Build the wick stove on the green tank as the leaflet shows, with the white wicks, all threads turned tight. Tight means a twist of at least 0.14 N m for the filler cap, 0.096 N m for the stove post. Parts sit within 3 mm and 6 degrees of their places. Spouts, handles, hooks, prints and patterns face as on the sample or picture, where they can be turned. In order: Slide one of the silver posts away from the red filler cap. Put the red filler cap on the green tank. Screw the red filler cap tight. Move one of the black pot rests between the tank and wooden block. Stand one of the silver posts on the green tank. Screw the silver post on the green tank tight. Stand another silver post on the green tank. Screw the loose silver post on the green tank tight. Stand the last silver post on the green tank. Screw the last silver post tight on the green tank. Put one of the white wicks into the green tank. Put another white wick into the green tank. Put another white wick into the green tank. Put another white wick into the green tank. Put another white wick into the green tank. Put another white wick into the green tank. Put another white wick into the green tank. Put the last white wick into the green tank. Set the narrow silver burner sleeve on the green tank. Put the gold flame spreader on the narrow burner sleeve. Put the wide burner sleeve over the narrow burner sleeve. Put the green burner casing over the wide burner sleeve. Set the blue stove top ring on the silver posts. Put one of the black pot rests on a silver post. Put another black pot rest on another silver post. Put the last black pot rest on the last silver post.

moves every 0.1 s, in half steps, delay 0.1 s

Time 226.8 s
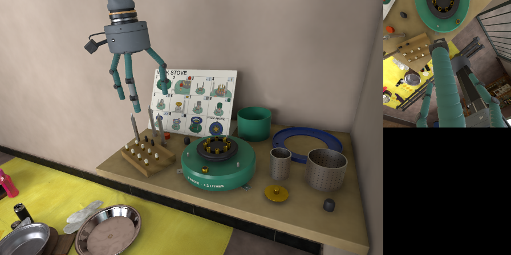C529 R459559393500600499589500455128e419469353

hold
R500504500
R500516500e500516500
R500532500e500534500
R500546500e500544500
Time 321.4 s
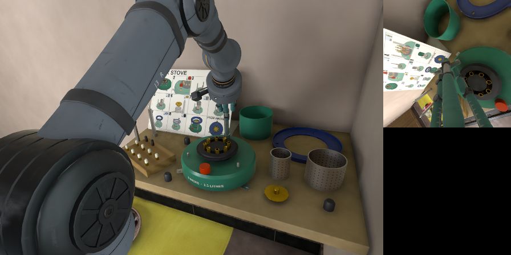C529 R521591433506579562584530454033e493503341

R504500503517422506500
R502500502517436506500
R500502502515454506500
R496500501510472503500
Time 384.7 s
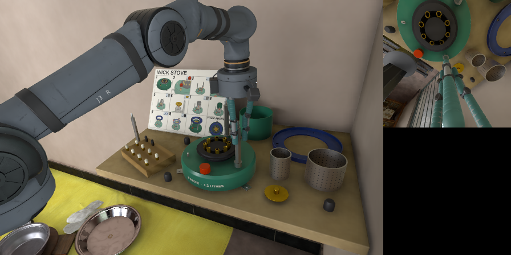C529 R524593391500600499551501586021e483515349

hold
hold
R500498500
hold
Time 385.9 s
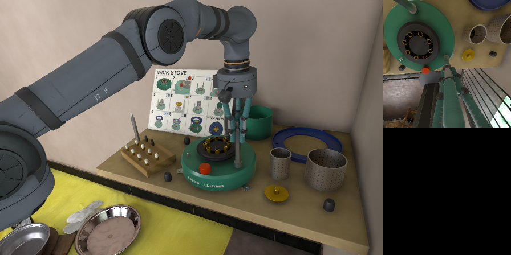C529 R524593391500600499599500515014e482514350

R500498500500606500500
R500498500500606500500
R500498500500606500500
R500498500500604500500
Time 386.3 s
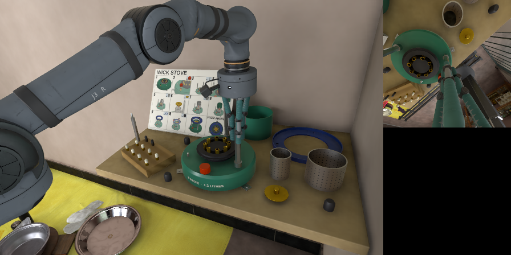C529 R524593391500600499581500441014e481514351

R500498500500604500500
R500498500500606500500e502500502
R500500500500606500500
R500500500500606500500
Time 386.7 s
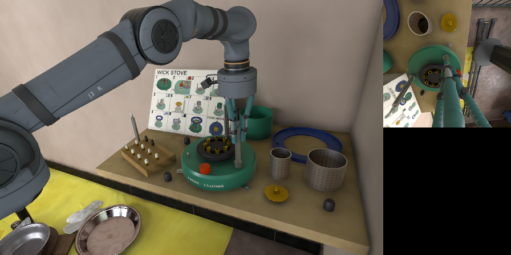C529 R524593391500600499506499400014e480514352

R500500500500606500500
R500500500500606500500
R500500500500604500500
R500500500500604500500
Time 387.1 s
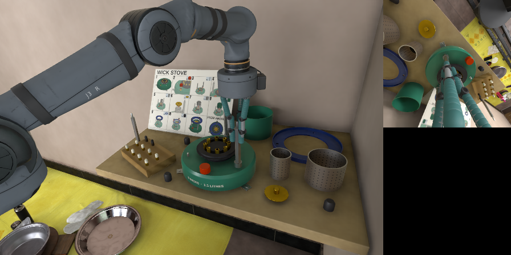C529 R524593391500600500441499419014e479515353

R500500500500604500500
R500500500500606500500e497524510
R500500500500606500500
R500500500500604500500
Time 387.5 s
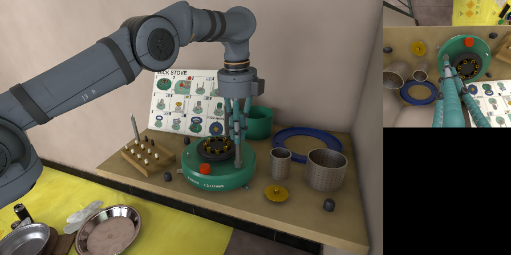C529 R524593391500600500401500484014e478518354

R500500500500604500500
R500500500500606500500
R500500500498606500500
R500500500500606500500e503530505
